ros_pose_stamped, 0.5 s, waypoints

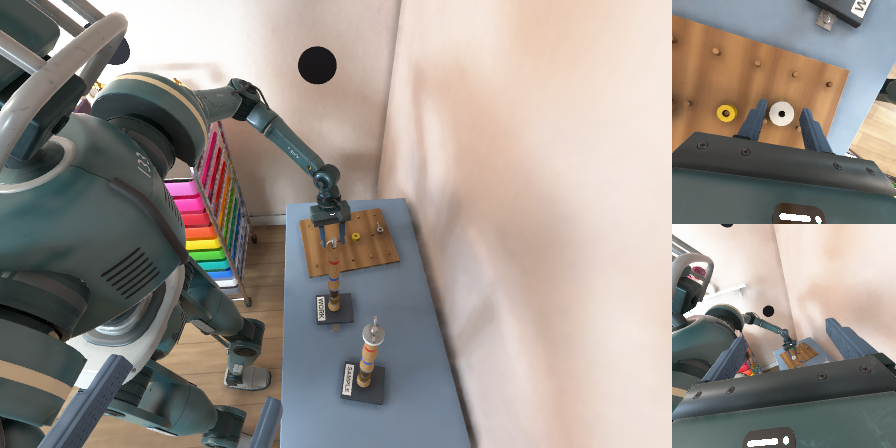R 318 -230 1358, 13 99 -7, 99 -13 0, 110. L 353 351 767, 11 -32 -94, -94 -35 0, 47. Camera 427 -281 1626, -7 63 -77, 99 11 0
right_pose: {position: {x: 0.3183, y: -0.2301, z: 1.3583}, orientation: {x: -0.551, y: -0.481, z: -0.514, w: 0.448}}
right_gripper: {position: 0.1100}
left_pose: {position: {x: 0.3528, y: 0.3509, z: 0.7675}, orientation: {x: 0.809, y: -0.562, z: 0.139, w: 0.099}}
left_gripper: {position: 0.0466}

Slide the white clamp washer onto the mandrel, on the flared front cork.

right_pose: {position: {x: 0.3183, y: -0.2300, z: 1.3583}, orientation: {x: -0.550, y: -0.482, z: -0.514, w: 0.449}}
left_pose: {position: {x: 0.3520, y: 0.3508, z: 0.7485}, orientation: {x: 0.809, y: -0.563, z: 0.139, w: 0.098}}
